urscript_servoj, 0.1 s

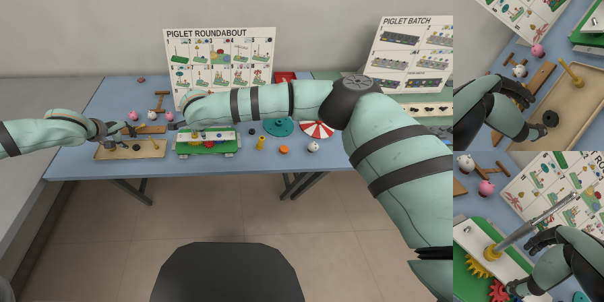R joints 100 20 -87 84 77 -88 117, 545 89 81, 0 0 -100, 100 6 0, 53, tips 13 6 105, 20 72 105, 6 72 106. L joints 65 92 -76 114 65 -41 64, 509 356 56, 1 -1 -100, -99 13 -1, 35, tips 12 -15 105, 20 -63 105, 5 -63 105. Torso joints 193. Base. Head 1 46. Camera 170 3 518, 54 1 -84, 2 -100 0
servoj([1.7379, 0.3482, -1.5197, 1.4729, 1.3510, -1.5276, 2.0484]) # right
rq_move(88) # right
set_thumb([0.013, 0.006, 0.105]) # right
set_index([0.020, 0.072, 0.105]) # right
set_middle([0.006, 0.072, 0.106]) # right
servoj([1.1406, 1.6115, -1.3282, 1.9931, 1.1355, -0.7130, 1.1148]) # left
rq_move(143) # left
set_thumb([0.012, -0.015, 0.105]) # left
set_index([0.020, -0.063, 0.105]) # left
set_middle([0.005, -0.063, 0.105]) # left
set_torso([0.193])
set_base([0.000, 0.000, 0.0000])
set_head([0.0166, 0.8032])

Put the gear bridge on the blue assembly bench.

servoj([1.7319, 0.3450, -1.5226, 1.4690, 1.3433, -1.5231, 2.0480]) # right
rq_move(87) # right
set_index([0.020, 0.072, 0.106]) # right
set_index([0.020, -0.063, 0.106]) # left
set_base([0.000, 0.000, 0.0001])
